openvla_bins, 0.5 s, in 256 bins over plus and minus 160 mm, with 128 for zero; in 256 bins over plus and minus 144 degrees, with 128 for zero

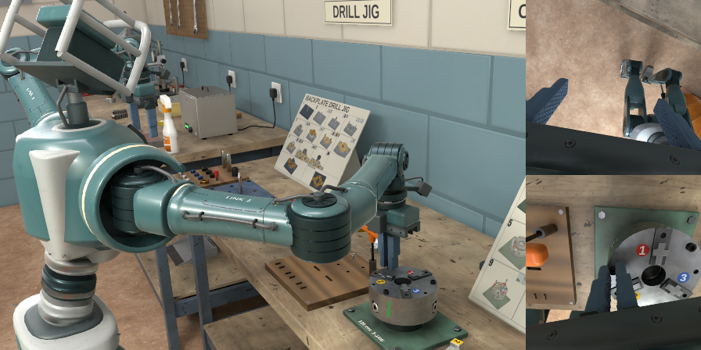R 246 169 1102, 8 95 31, 64 19 -75, 8. L -310 -121 1482, 8 95 31, 54 22 -81, 110. Base. Camera 628, -7 -95 -31

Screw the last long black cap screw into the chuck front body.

128 128 128 131 164 140 1 128 128 128 128 128 128 255 128 128 128
